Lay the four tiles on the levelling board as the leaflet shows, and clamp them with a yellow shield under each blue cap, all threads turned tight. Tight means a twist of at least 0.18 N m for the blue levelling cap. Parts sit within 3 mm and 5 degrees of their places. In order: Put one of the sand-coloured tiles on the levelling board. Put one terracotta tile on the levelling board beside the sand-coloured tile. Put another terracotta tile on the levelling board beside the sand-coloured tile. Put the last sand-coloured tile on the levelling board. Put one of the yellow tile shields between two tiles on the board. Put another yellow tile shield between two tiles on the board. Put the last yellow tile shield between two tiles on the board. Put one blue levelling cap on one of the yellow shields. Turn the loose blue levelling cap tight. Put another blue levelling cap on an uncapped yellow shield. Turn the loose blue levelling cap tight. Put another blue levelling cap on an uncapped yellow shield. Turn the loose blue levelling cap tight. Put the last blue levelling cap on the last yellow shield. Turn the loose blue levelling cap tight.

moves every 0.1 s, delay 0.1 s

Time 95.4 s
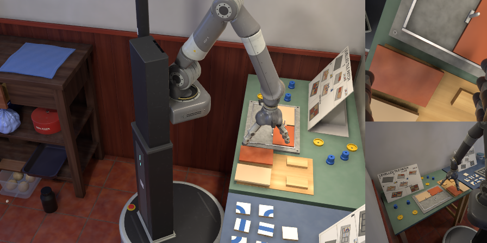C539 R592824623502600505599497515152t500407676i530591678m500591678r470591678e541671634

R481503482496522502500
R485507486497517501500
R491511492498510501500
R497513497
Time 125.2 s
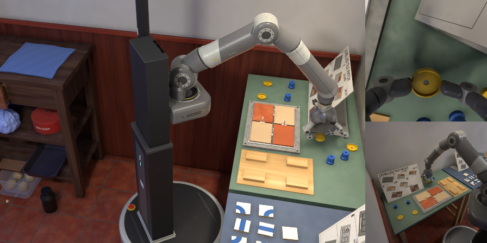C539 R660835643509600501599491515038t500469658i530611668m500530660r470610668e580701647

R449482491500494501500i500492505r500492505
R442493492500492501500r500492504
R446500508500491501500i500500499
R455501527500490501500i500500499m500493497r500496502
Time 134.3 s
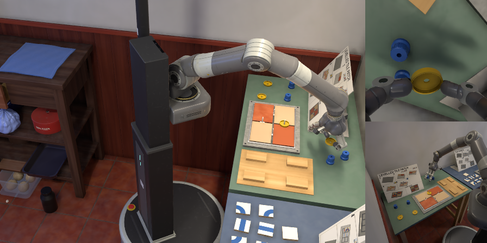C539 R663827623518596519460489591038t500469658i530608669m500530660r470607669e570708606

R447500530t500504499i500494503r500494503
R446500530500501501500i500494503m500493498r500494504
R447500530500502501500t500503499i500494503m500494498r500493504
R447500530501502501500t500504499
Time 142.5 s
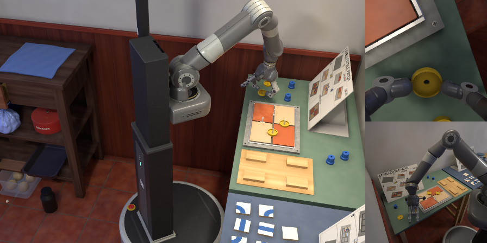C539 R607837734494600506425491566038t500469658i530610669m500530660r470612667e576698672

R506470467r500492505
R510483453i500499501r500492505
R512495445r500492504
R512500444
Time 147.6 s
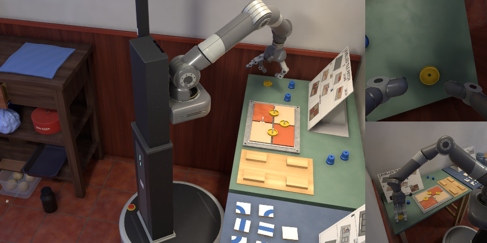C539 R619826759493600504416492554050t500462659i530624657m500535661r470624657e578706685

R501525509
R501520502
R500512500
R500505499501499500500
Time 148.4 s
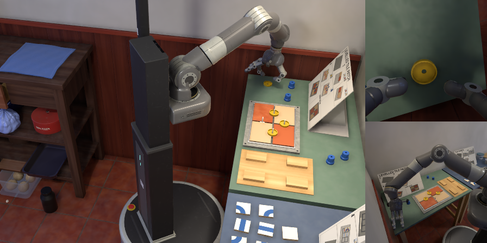C539 R619837766493600504415492552050t500462659i530624657m500535661r470624657e581715691

R500507499
R500513499
R500518500501501500500
R500517500
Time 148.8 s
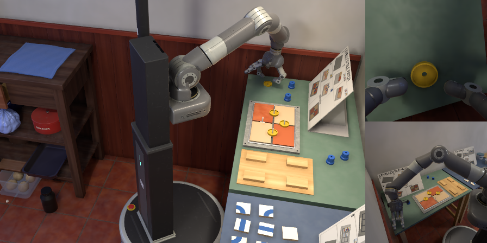C539 R619840765493600504415492552050t500462659i530624657m500535661r470624657e581717692

R500513499
R500507500
R499503500
hold
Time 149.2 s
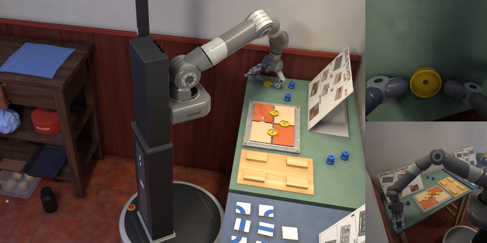C539 R619846765493600505416491553050t500462659i530624657m500535661r470624657e583720693

hold
hold
Rt500505499m500495499
hold
hold
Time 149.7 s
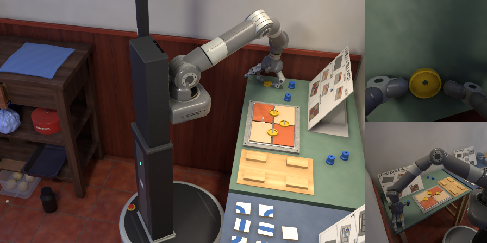C539 R619846765493600505415491553046t500464659i530624657m500533661r470624657e583720693

Rm500494499
Rt500505500m500495500
Rt500504499i500499501m500498499r500499501
Rt500505498i500493505m500496498r500495504
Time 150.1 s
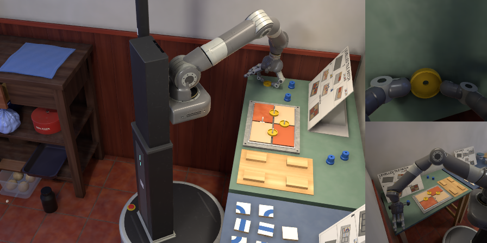C539 R619846765493600505415491553039t500467659i530624657m500530660r470624657e583720692

Ri500493506r500493506
R500497500i500492506r500492506
R500490500i500492506r500492506
R500481500t500504499i500492506m500494498r500492506
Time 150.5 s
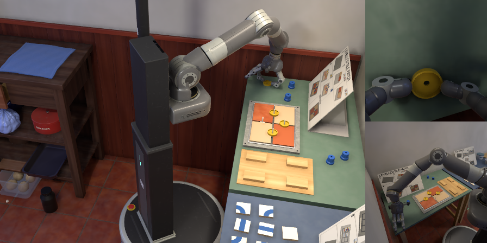C539 R619845765493600505415491553039t500469658i530617663m500531660r470617663e583720692

R500472499i500492505m500493497r500492505
R498467491500503500500i500492505r500492505
R495466477499508500500i500492505r500492505
R491474462499513500500i500492505r500492505e490466470
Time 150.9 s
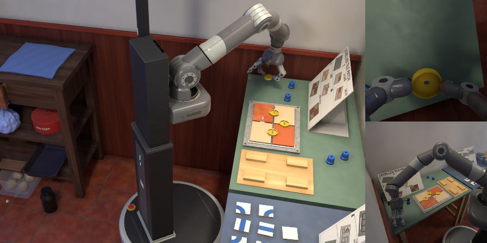C539 R618833763494600505417492556039t500469658i530607670m500531660r470607669e580712689

R489487451499517500500i500492504r500492504e489468466
R488497445499519501500i500493504r500491504e487470468
R487500444500519501500
R486500444500519501500i500496502r500496502
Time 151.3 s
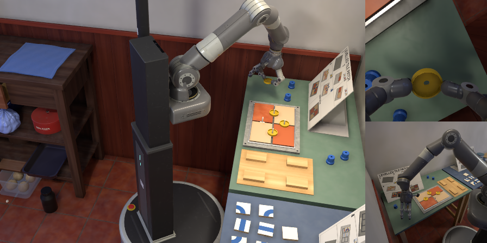C539 R614827741495600506435493575039t500469658i530598675m500531660r470597674e574697675

R486500444499519501500
R487500444499519500500
R487500444500519500500
R487499444500519501500
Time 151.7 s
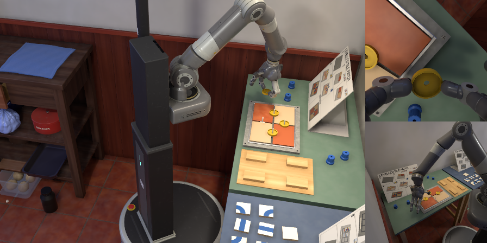C539 R608827716498600507460493591039t500469658i530595676m500531660r470595676e566686663

R487500444500519501500
R487500446500519501500
R488500448500518501500
R489501453499516501500
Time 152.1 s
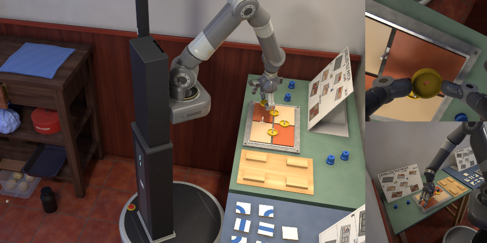C539 R602827691499600509489491599039t500469658i530595676m500531660r470595676e558678652

R491503461499513501500
R493506473500509500500
R497510485500505500500
R499509495
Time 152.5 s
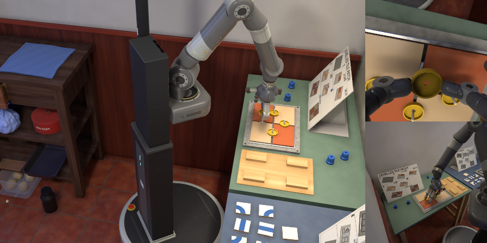C539 R599829676501600509507491599039t500469658i530595676m500531660r470595676e553676646

R500505500
R499501500499500500500
hold
hold
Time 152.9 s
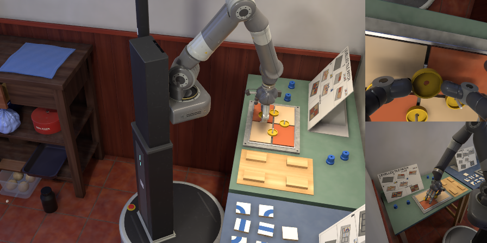C539 R598831675500600508508492599039t500469658i530595676m500531660r470595676e555677646

R500503500
R500507500
R500510500
R500513500
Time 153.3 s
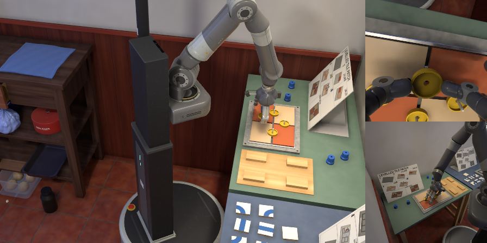C539 R599833675500600508507492599039t500469658i530595676m500531660r470595676e556678646

R500514500
R500513500
R500510500
R500507500
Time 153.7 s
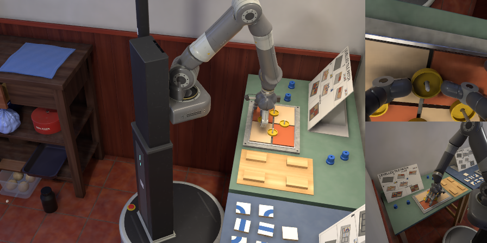C539 R598839675500600508507492599039t500469658i530595676m500531660r470595676e561681647

hold
hold
R500501500500500500500t500503500m500494498
Rt500501500m500498499
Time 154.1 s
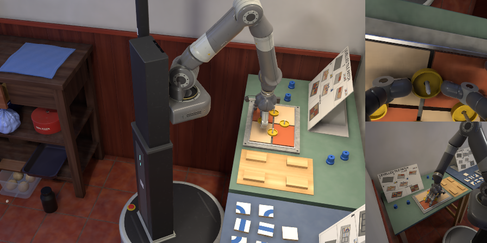C539 R599840675500600509507491599039t500469658i530595676m500531660r470595676e562682647

Rt500499500m500501500
Rt500498500m500502500
Rt500496500m500504500
Rt500495500m500504501
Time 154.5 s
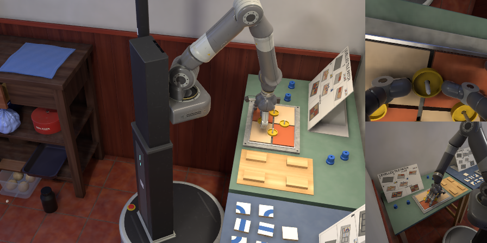C539 R599840675500600509507491599041t500468658i530595676m500532660r470595676e562682647

hold
hold
R500500501
R500494501
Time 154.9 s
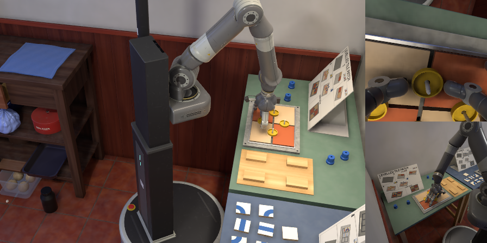C539 R599840675500600509507491599048t500464658i530595676m500535661r470595676e562682647

R500487501
R502479502498500500500t500499501i500510495r500510495
R504473505497500500500i500517491r500516491
R508471511496500500500i500520488r500517490
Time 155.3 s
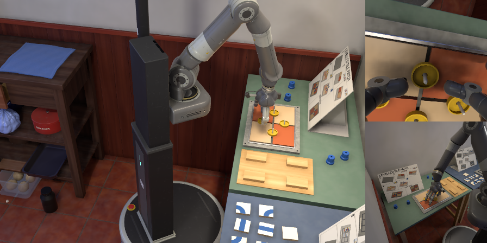C539 R599833676501600507507493599049t500463658i530600674m500535661r470599674e558679647

R510473513495500500500i500516489r500515490
R508480511496501501500i500513490r500512492
R506487507497500501500i500509492r500509494
R503493503i500506495r500507495
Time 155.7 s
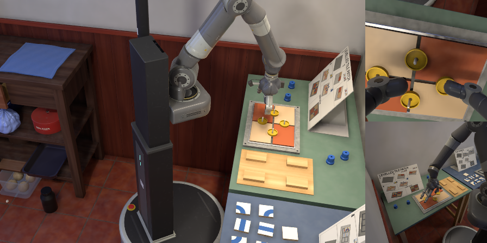C539 R602823681500600501508499600050t500463659i530620661m500535661r470618662e551674652

R501498501r500505496
hold
hold
Rt500498503i500499501m500502503r500499501
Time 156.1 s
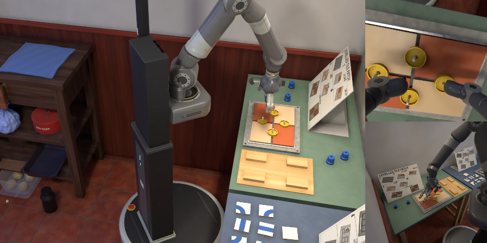C539 R603822681500600500507500600050t500463659i530624657m500535661r470624657e550674653

Rt500487511i500491507m500514511r500491507
Rt500467519i500479515m500534518r500483513
Rt500457515i500471518m500544514r500473517
Rt500459506i500475514m500538505r500476514
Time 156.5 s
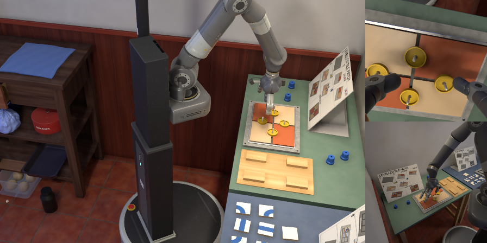C539 R603822681500600500507500600094t500443674i530611667m500559677r470613666e550674653

Rr500482509
Rt500486498m500510499
hold
hold
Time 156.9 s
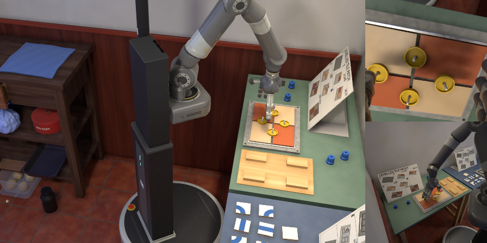C539 R603822681500600500507500600152t500408676i530592678m500590678r470592678e550674653

R503500503500499500500t500508500i500491500m500490500r500491500
R506500507500497500500t500512500i500487500m500488500r500487500
R508501511500496500500t500510499i500488500m500490499r500489500
R509501513500495500500t500508498i500489499m500490499r500490499
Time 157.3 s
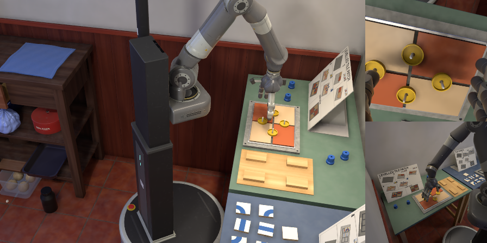C539 R605822683500600500504500600140t500417677i530580678m500580679r470580679e551674654

R510500513500494500500t500507499i500489500m500489500r500489500
R511501514500493500500t500507500i500488500m500488500r500489500
R511501515500493500500t500507500i500488500m500488500r500488500
R511501515500494500500t500507500i500488500m500489500r500489500
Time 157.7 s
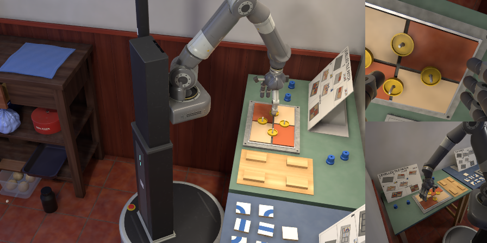C539 R609822690500600500495500600120t500425676i530567678m500567678r470568678e555677655

R511500514500494499500t500508500i500488500m500488500r500489500
R511501514500494499500t500509500i500488500m500488500r500488500
R512501515500493500500t500509500i500488500m500488500r500488500
R511501515500493500500t500510500i500488500m500488500r500488500
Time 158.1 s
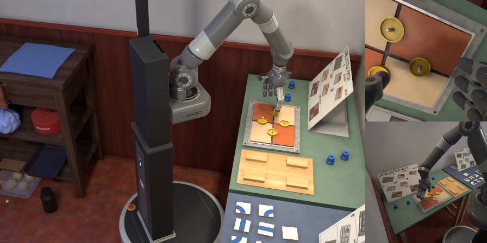C539 R614823696500600500485500599097t500433676i530552678m500553678r470554678e559680658

R511501514500494500500t500511500i500488500m500488500r500488500
R511500514500494499500t500511500i500488500m500488500r500488500
R511500514500494500500t500511500i500488500m500488500r500488500
R511500514500493500500t500510500i500495500m500495500r500495500
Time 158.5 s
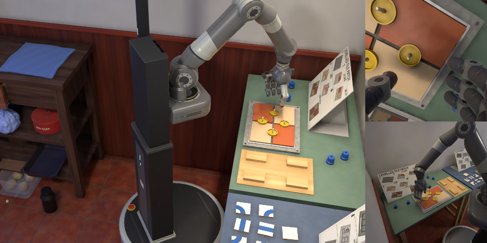C539 R619823703500600500475500597071t500445676i530538678m500539678r470540678e564683660

R511501514500493500500t500511500i500495500m500495500r500495500
R511501515500494499500t500512500m500497500r500496500
R511501515500494499500t500512500m500497500
R512501514501493500500t500501499r500499500
